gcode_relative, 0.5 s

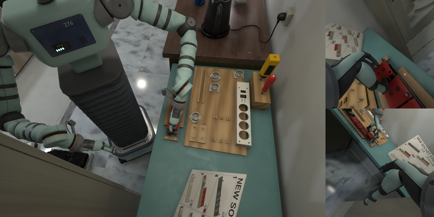R 438 -50 109, 0 0 -100, 47 88 0, 81, tips 13 -10 103, 18 89 104, 3 90 105. L 426 276 39, -6 -9 -99, -83 56 0, 26, tips 13 -13 91, 13 -65 91, 5 -38 54. Base. Camera 769 163 819, -50 12 -86, 38 92 -9

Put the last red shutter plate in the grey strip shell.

T2 G91 G1 X-0.8 Y-1.6 Z-5.2 A0.7 B-0.5 C-0.3 S10.2
